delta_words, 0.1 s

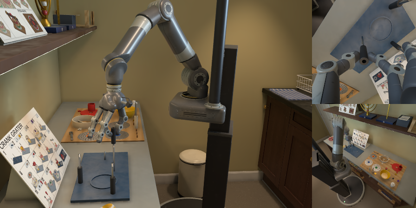R -170 467 1165, -3 100 -3, -68 -4 -74, 14, tips 0 -21 175, 30 95 176, 0 17 178, -30 95 176. Base. Camera 672, 1 28 96, 100 -3 0

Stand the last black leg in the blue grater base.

R down 6 tipaway 0 close 14t500508497i500500500m500488495r500500500 B500500500
